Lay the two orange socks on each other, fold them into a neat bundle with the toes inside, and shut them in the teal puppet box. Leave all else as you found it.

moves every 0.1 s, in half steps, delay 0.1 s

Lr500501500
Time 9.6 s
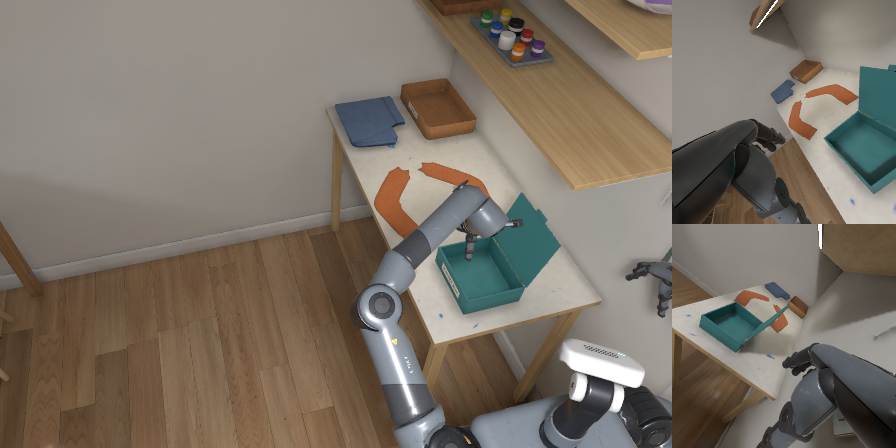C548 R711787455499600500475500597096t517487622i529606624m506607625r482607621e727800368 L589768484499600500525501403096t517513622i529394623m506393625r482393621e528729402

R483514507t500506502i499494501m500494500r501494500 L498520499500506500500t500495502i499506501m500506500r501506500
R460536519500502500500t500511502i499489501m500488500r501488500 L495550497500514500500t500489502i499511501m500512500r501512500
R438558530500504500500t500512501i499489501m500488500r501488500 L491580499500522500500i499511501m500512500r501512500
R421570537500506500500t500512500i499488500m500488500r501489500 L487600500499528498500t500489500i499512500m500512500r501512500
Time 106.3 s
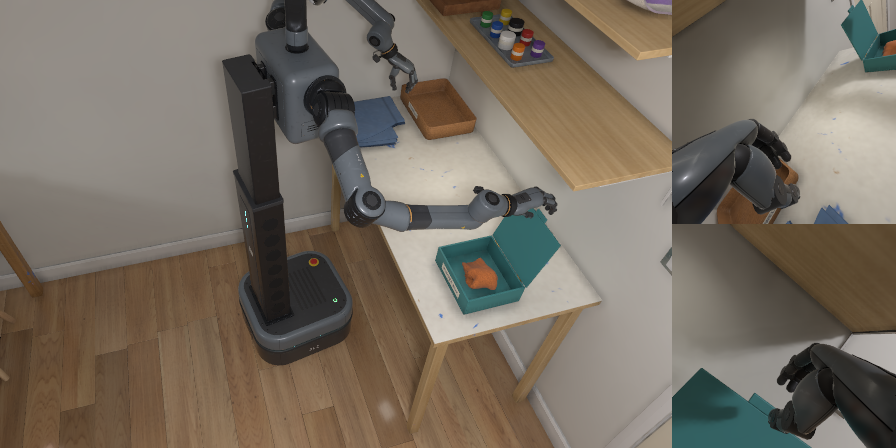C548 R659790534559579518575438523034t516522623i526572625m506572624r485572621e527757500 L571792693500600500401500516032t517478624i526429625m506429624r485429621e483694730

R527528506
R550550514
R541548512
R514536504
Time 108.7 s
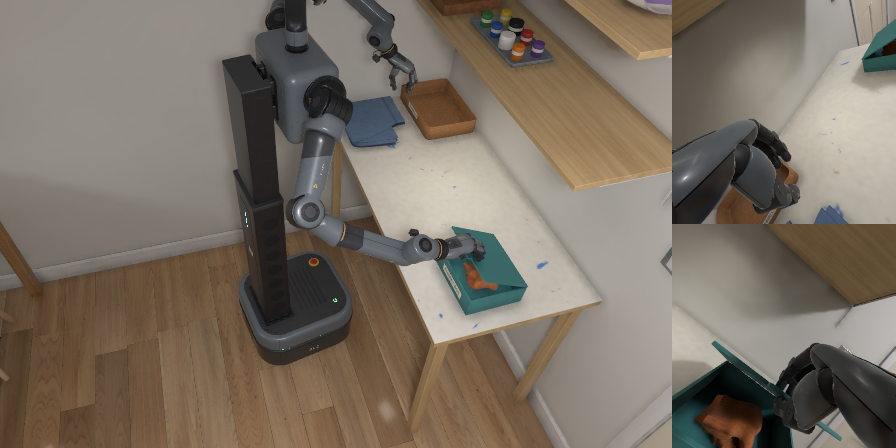C548 R612828519551585516581447525009t518537620i525562623m506563622r486566621e488770507 L571792693500600500401500516032t517478624i526429625m506429624r485429621e483694730

R486562496t499486502i501512501m500510501r499506500e502530529
R486550496t500488502i501507501m500502501r500501500e501524523
R488538495t500482502i501510501m500506501r499506500e503516516
R491530499t500486502i500502501m500502501r500503500e506514513
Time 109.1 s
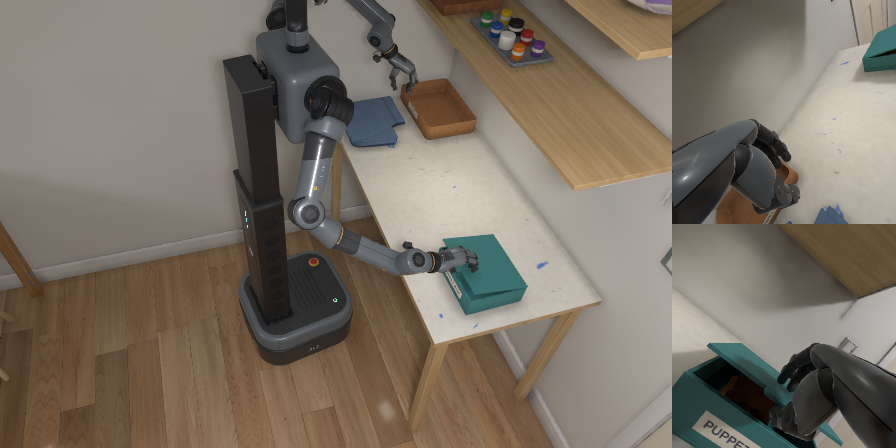C548 R609841519551585516581447525033t517523622i526574624m506572624r485572621e487777514 L571793693500600500401500516032t517478624i526429625m506429624r485429621e483694730

R498526499t500485500i500504500m500507500r499506500e508514512
R500526500t500490500e510512512
R502518499e506506506
Rt500502500m500501500e502502501
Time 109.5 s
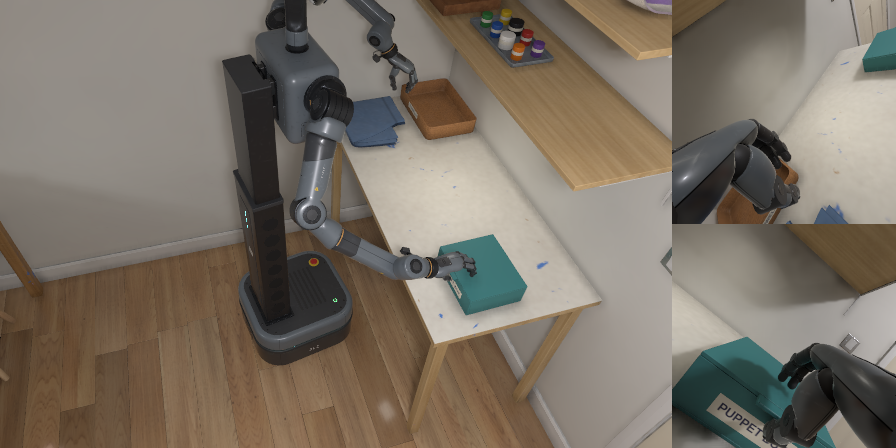C548 R609846519550585516581447525056t517507623i526579625m506579624r485578621e489780517 L571792693500600500401500516032t517478624i526429625m506429624r485429621e483694730

Rt500507500r500501500
Rt500508500
hold
hold
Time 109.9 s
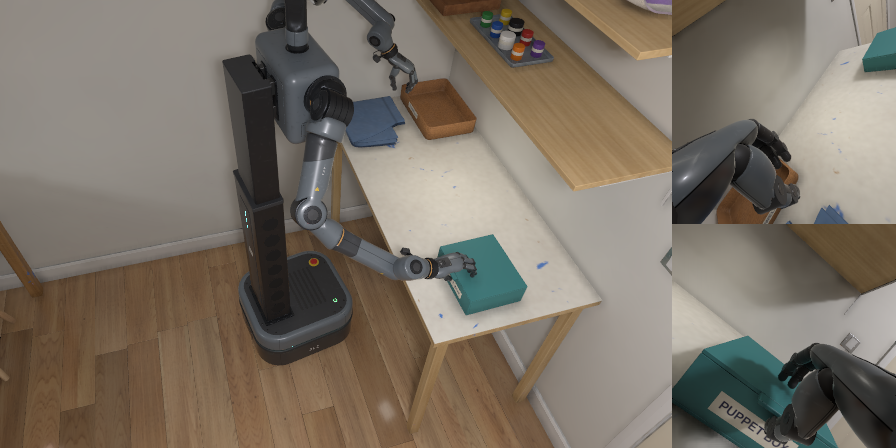C548 R609847519550585516581447525050t517512623i526579625m506579624r485579621e489780517 L571792693500600500401500516032t517478624i526429625m506429624r485429621e483694730

R491496497t500498500i500503500m500504500r500504500
R479488494
R469468493499500504500
R462444493497500511500
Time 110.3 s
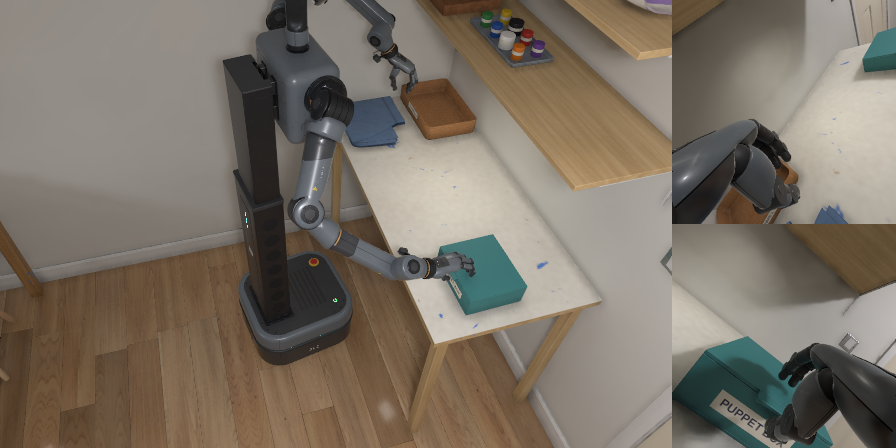C548 R606845517550585516581448525054t517512623i527581625m506582624r484582621e487779516 L571792693500600500401500516032t517478624i526429625m506429624r485429621e483694730

R469418493495500516500
R480404498494500521500
R493402504496498520500
R498410507497498518500
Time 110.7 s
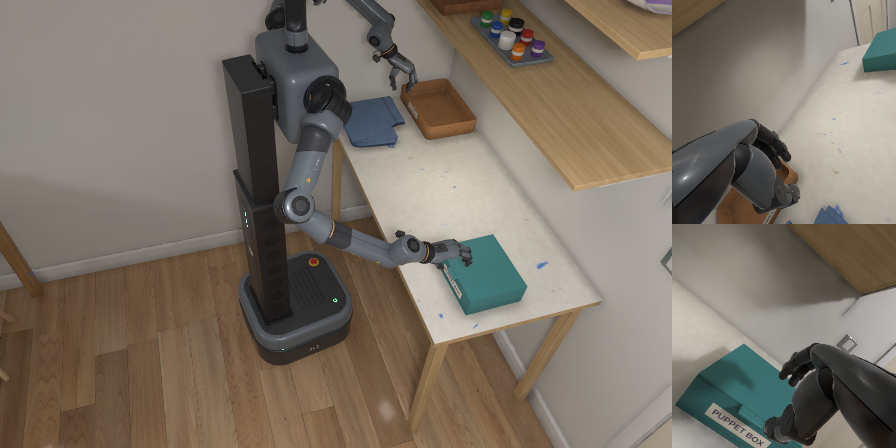C548 R599827515539591511588460527055t517511623i527582625m506583624r484583621e481760503 L571792693500600500401500516032t517478624i526429625m506429624r485429621e483694730

R500432506498498513500
R502456506498500507500
R501478502
R500492500
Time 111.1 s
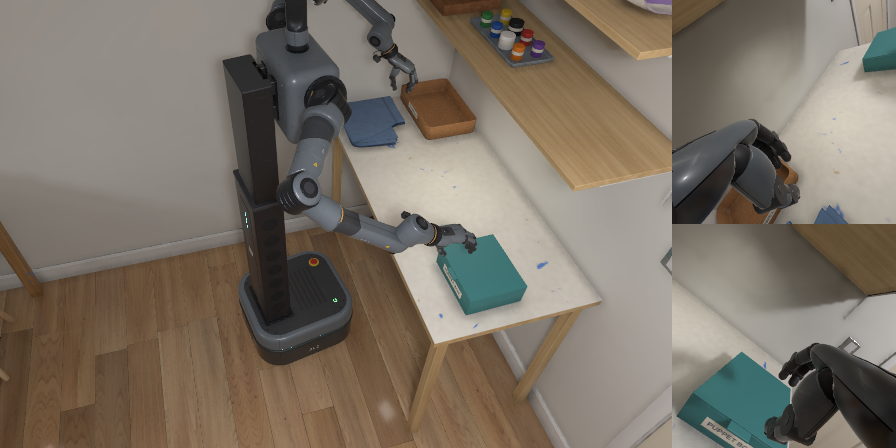C548 R599814516531595510590467528055t517511623i527582625m506583624r484583621e484738493 L571793694500600500401500516032t517478624i526429625m506429624r485429621e483694730

hold
hold
hold
hold
